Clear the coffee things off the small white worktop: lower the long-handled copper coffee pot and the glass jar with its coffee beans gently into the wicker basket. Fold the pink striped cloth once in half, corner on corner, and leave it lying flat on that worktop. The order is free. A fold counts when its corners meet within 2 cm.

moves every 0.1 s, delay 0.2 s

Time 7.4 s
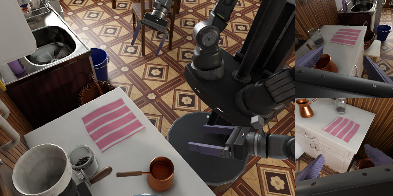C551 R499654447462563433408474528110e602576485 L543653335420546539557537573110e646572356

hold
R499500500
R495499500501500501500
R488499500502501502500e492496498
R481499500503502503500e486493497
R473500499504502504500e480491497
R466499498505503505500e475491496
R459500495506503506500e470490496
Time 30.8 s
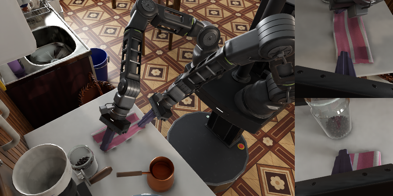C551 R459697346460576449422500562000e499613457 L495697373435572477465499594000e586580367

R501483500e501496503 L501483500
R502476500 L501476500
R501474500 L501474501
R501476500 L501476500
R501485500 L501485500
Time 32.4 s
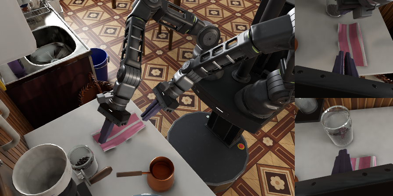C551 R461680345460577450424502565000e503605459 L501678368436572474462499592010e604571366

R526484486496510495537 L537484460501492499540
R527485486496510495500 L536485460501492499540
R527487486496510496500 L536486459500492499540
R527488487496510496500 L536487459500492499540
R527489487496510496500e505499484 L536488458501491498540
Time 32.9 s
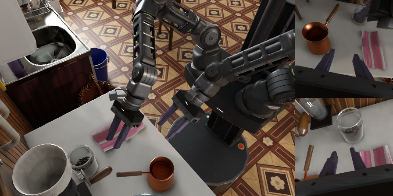C551 R473671338458577452436513576040e507600453 L520668348441573467449498586055e628569360

R526489487496510496500 L536489458501491498537
R526491486496510495500 L535489458500492499500
R526491486496509495500 L535489458500492499500
R525492486496509496500 L534490457500491498500
R523494486496510496500 L533491457501491498500e520507500
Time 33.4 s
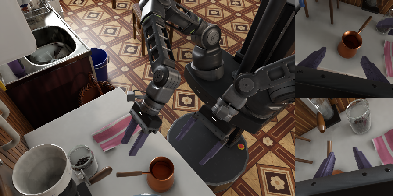C551 R488665330455576454453524585050e510598444 L539662324448575459437498578100e650572360

R519496487497509496500 L532492459501491498500
R515498489497506497500 L529493462500492498500
R508501491498504498500 L523495470500493498500
R503504494499503499500 L515496480500495499500
R500503497 L508497490
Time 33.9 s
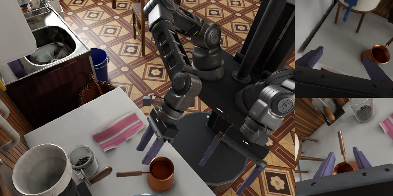C551 R499663322453577456470532590050e514598434 L557658301457577453426499567110e660575361

hold
hold
hold
hold
hold
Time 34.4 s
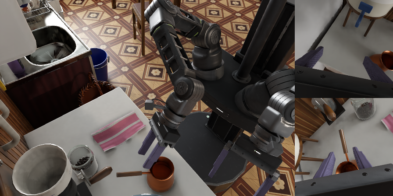C551 R500664320453577457472533590050e515599431 L561657295460578451423500564110e661576361

L500499502
R500499502 L499499503
L499499503
hold
hold
R496508497
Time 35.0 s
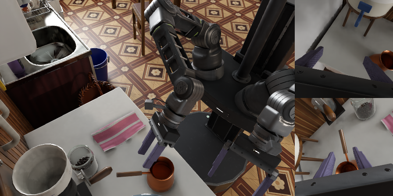C551 R500664320453577457472533590050e515599431 L561657296460578451423500564110e661576361

R490517493
R488521491 L500500501
R489519491499500501500
R490517491
R490516492
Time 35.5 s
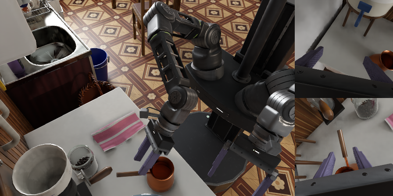C551 R495672316453577457472533590050e513603428 L560657296460578451423500564110e661576361

R490514493
R492512494
R496507497
hold
hold
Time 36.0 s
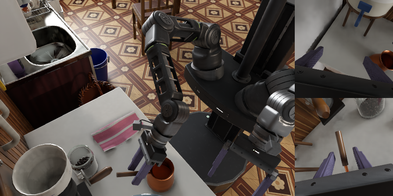C551 R490680312452577457472533590050e512609424 L561657296460578451423500564110e661576361

hold
R500499501500500500460
R500499501500500500460
R500499501500499500460
R500499501500499500460
R500499501500500500465
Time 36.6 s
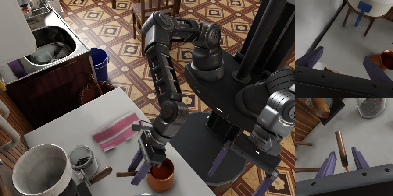C551 R490680312452577457472533590039e512609423 L561657296460578451423500564110e661576361

R501499501
hold
hold
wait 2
R502492508
R503484516500501500500
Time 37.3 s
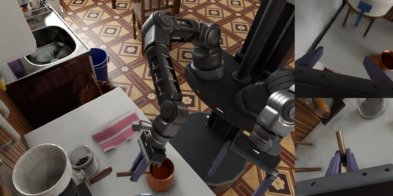C551 R490680312453577457472533590015e512609423 L561657296460578451423500564110e661576361

R504480525501502499500e497486519
R504481532502502499500e496485524
R503483539502503499500
R502485545502504498500
R501488551503505498500
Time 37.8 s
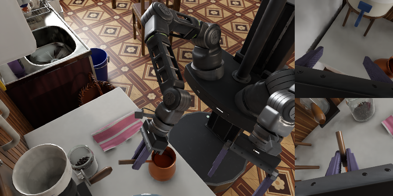C551 R492673321452577458473532591015e511603432 L561657296460578451423500564110e661576361

R500491555504505498500
R499494557504505498500
R498496557504506498500
R497498557504506498500e516481540
R495500557503506498500
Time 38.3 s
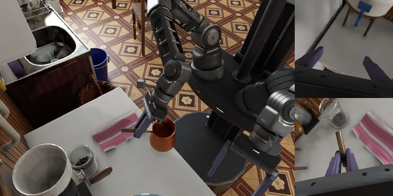C551 R492668349450580466481528594015e514590453 L561657296460578451423500564110e661576361

R493502557503507498500
R492504556503507498500
R491506555503507498500
R489508555503507498500
R488510555503507498500
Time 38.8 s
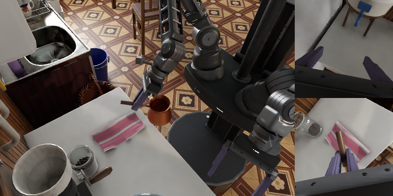C551 R489669379449583476492524597015e529579473 L560657296460578451423500564110e661576361

R487512553502507499500
R486513552502507499500
R484515551502507499500
R482517550502507499500
R481519548501507499500
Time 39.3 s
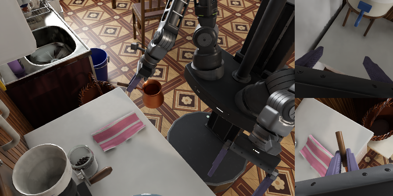C551 R482676409448584486505520598015e555568475 L561657296460578451423500564110e661576361

R480521547500507499500
R480523545500507500500
R479524544500507500500
R477526542500507500500
R475527540499507501500
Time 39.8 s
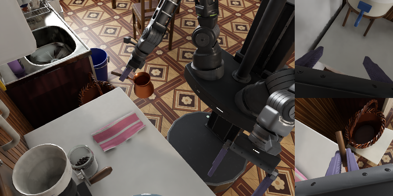C551 R471687435447584494518518597015e553569476 L561657296460578451423500564110e661576361

R474528538499507502500e466523529
R475530536498507502500
R473530535497507502500
R472531533497507502500
R471532533497507503500
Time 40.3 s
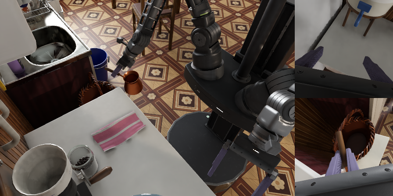C551 R457703457444583500530520593015e536580490 L560657296460578451423500564110e661575361

R471533530497506503500
R471533528497506504500
R472533525496506504500
R473531523496506504500
R479523517496504503500
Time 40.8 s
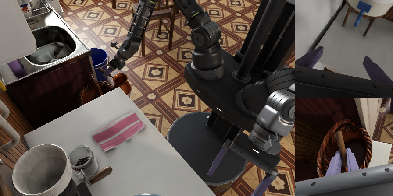C551 R441721475440580503540527588015e523601507 L560657296460578451423500564110e661575361

R486515511497503502500
R493506504
R498501500
hold
hold
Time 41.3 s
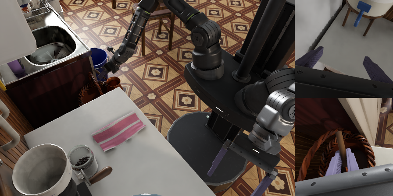C551 R431734483436577503544533583015e519617514 L560657296460578451423500564110e661575361

hold
hold
R501498498
R502498497
R502498498
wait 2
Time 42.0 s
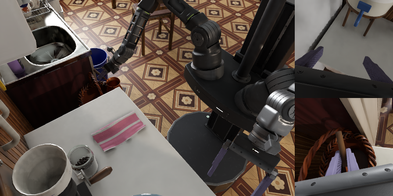C551 R431733482436577503544533583015e519617513 L560657296460578451423500564110e661575361

R499499499498503501500
R497500498497508502500
R496502498496512504500
R495504497495514505500
R495511497494516505500
R494517495494516505500e495544506
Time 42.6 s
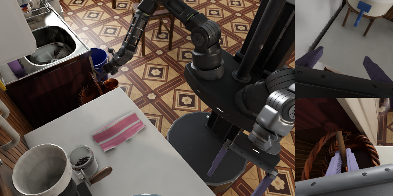C551 R429734482433574508551538577015e518621514 L560657296460578451423500564110e661575361

R493528495496512503500e496554505
R492537494498506501500e493548496 Le501501499
R492538492500498499500e491536489
R492535490501493497500e491524487 Le501503500
R490530490501491496500
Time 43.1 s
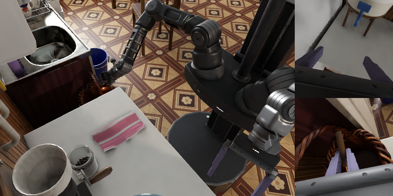C551 R425747480431570519565547560015e514645515 L560657296460578451423500564110e661575361

R490526489501490495500
R490521490501490495500
R491520490502491496500
R491517491501492497500
R492515491501492497500
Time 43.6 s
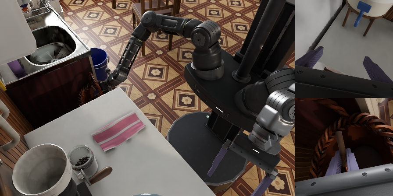C551 R419765474434574511558541571015e509655507 L560657296460578451423500564110e661576361

R493513493501493497500
R494513493500494497500
R495511494500495498500
R496510495500496499500
R497509496500497499500
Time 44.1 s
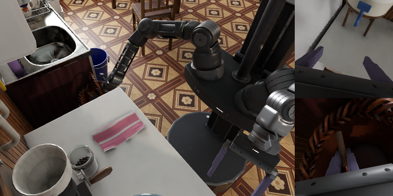C551 R414774470437578504549536579015e505660500 L560657296460578451423500564110e661576361

R499509498500498499500
R499508498500499499500
R500507499500499499500
R500506499
R501505500
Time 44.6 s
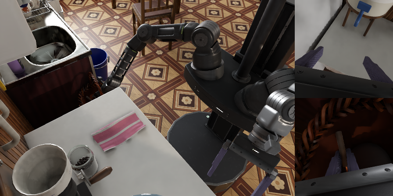C551 R411781468438578502546534582015e504665495 L560657296460578451423500564110e661576361

R501503500
hold
hold
R500499500
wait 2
R501499500
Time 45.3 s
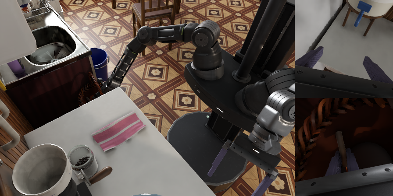C551 R411783468438579501545534583015e504667494 L560657296460578451423500564110e661576361

R501498500
hold
hold
hold
R501498500500500500518
R501499500
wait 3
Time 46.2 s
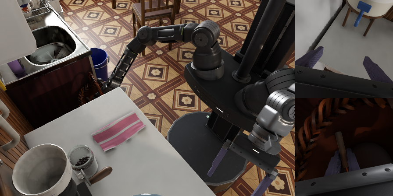C551 R411782468438578502545534583022e504667494 L560657296460578451423500564110e661576361

hold
hold
R503495500
R506490501
R508484502
R510480504
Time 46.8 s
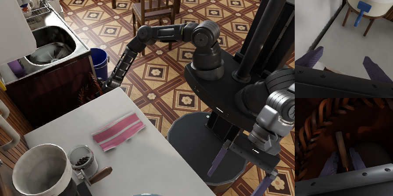C551 R412781468438579502545534583033e504666494 L560657296460578451423500564110e661576361

R512476505
R515473507
R517469510
R519465512
R522461514
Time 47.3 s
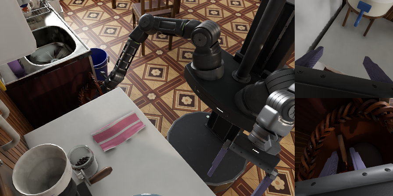C551 R418769470438579502545534583033e506655503 L560657296460578451423500564110e661576361

R525457516
R525457517
R525459517
R521466513
R515475509
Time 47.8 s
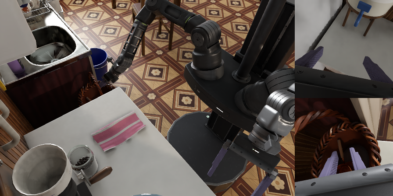C551 R431747479438578502545534583033e515634515 L560657296460578451423500563110e661576361

R508485506
R503494502
hold
hold
hold
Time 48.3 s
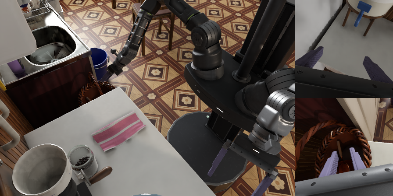C551 R437738482438579501545534583033e521621518 L560657296460578451423500564110e661576361

hold
hold
R500499501
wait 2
R501497500500500500540
R505489499501499500540
R511479497502498500540
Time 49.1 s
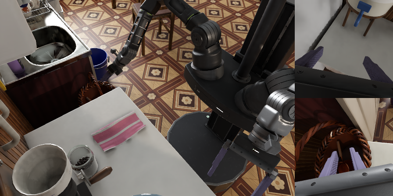C551 R436738483438579501545534583033e521621518 L560657296460578451423500564110e661576361

R520471492504497499540
R526465487506495498540
R528462481507493498540
R528462477507492499540
R525463472507491499540
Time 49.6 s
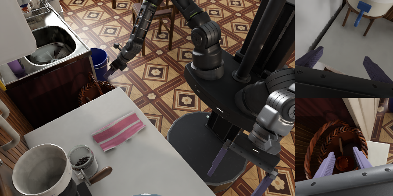C551 R445724479439579503540527588055e526607514 L560657296460578451423500563110e661576361

R522465468507491499540
R519465464506490499533
R517466461506489499500
R514468459505489499500
R511469457505488500500
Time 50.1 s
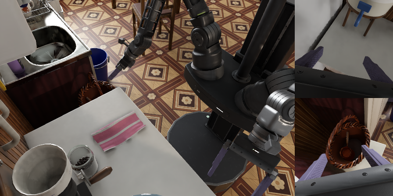C551 R457704462440580503524515596100e534584496 L560657296460578451423500563110e661576361

R508470456504487500500
R507471455504487500500
R504472454504488500500
R502474454503488500500
R501476453502487500500
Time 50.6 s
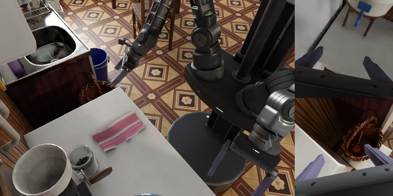C551 R462688438439580496502506600110e545572481 L561657296460578451423500563110e661576361

R500477452502486500500
R499478451502486500500
R498479451502487500500e471516509
R496480451501487501500e465520508
R495481451501486501500
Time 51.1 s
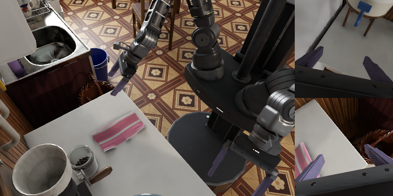C551 R462675411442580486477501597110e541574481 L561657296460578451423500564110e661576361

R495481450501486500500
R495482450500486500500
R494484449500485501500
R493485449500485501500
R493485450500486500500
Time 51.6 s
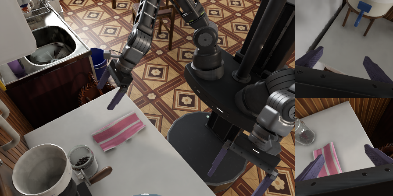C551 R459665383448581473452498588110e522585480 L560657296460578451423500564110e661576361

R493486450499485500500
R493488449499485500500
R492489449499485500500
R492491451498485500500
R492493455498487500500
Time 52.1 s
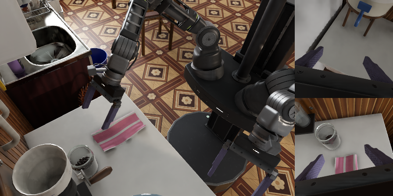C551 R455658354458581460429498570110e507598465 L560657296460578451423500564110e661576361

R493497466498490500500
R495500478499493501500
R497500490
hold
hold
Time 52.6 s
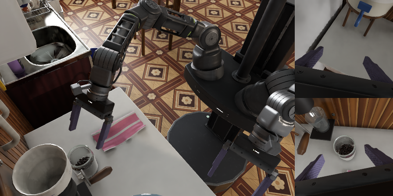C551 R452657335468581452416500555110e502609448 L560657296460578451423500564110e661576361

R499499501499500500500
R500499501
R500500500
R496507495
R492516490
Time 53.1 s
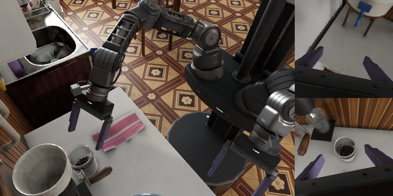C551 R451657335468581451416500555110e502610448 L560657296460578451423500564110e661576361

R491520488
R492520488499501500500
R492518489
R493516490
R494515491
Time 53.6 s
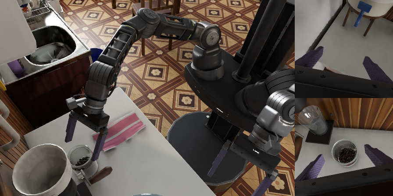C551 R447667329468581451417501555110e501616441 L560657296460578451423500564110e661576361

R495513492
R497508496
hold
hold
hold
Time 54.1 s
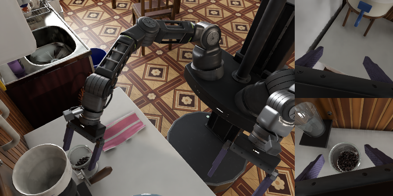C551 R444674325468581451417501556110e501621435 L560657296460578451423500564110e661576361

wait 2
R501499501500500500460
R501499501500500500460
R501499501500500500460
R500499501500500500460
R500499501500500500460
R501499500500500500460
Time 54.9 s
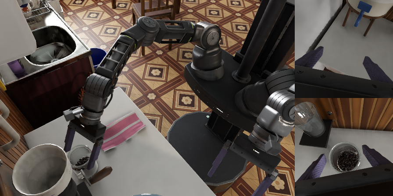C551 R444673325467581451417500556094e501621436 L560657296460578451423500564110e661576361

R501499500500500500460
R501499501500500500490
R501499501500500500490
R501499501500500500490
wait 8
R501499502
hold
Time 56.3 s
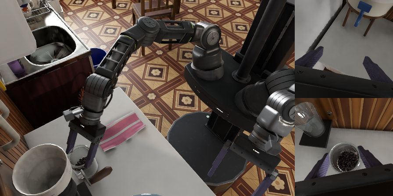C551 R444673325467581451417500556076e501621435 L560657296460578451423500564110e661576361

hold
R501499501
R501497502
R501490506
R501481511500502501500
R501476519500504501500
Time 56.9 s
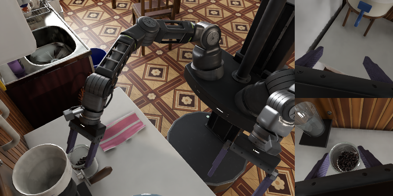C551 R444673325468581451417500556076e501621436 L560657296460578451423500564110e661576361

R501476528501505502500e499484523
R501477537501506502500e500480532
R502479543502508502500e503477535
R503481549502509502500e507474537
R503484553502510502500
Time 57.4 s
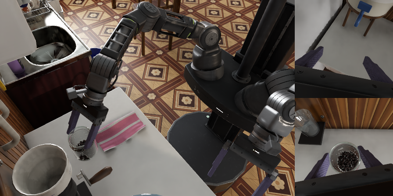C551 R444661340461580455423497563076e501612447 L560657296460578451423500564110e661576361

R503487556502511502500
R503490557502511501500
R503492557503511501500
R503495558503511501500
R503499558502511501500
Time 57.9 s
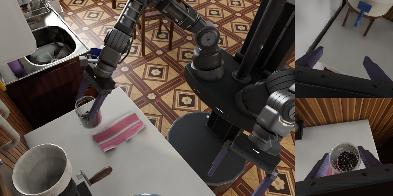C551 R446655369450580467436492577076e509597469 L560657296460578451423500564110e661576361

R503501557502511501500
R503504557503511501500e534478519
R503506557502511501500e537478513
R503509556502511501500
R503512556502510501500
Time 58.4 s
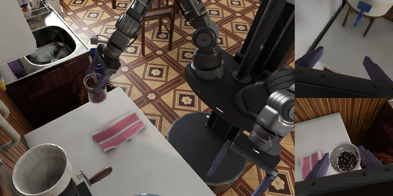C551 R447656400443580481454488588076e526583483 L560657296460578451423500564110e661576361

R502515555502510500500
R502518554501511500500
R501520552501510500500
R500522551501510500500
R499525549500510500500
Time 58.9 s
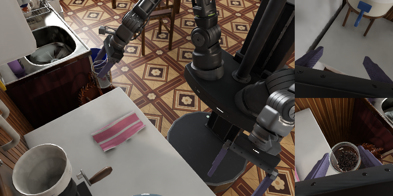C551 R448665430439579494472486595076e549570477 L560657296460578451423500563110e661576361

R498528548500510500500
R497531546499509499500
R496534543499508499500
R495536540498508500500e474524544
R494538538497508500500e475530545
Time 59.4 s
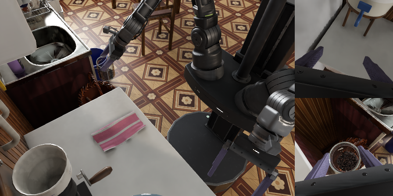C551 R446681456440580504489487599076e547571480 L560657296460578451423500564110e661576361

R492540536497508500500
R490541532497508500500
R488542528497507500500
R487543526496506500500
R486543523495505500500e484546529
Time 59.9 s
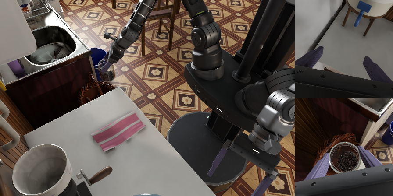C551 R442704476441581508504492600076e534589503 L560657296460578451423500564110e661576361

R486541519496505500500
R489532514497504500500
R493520507498502501500
R497509503499501501500
hold
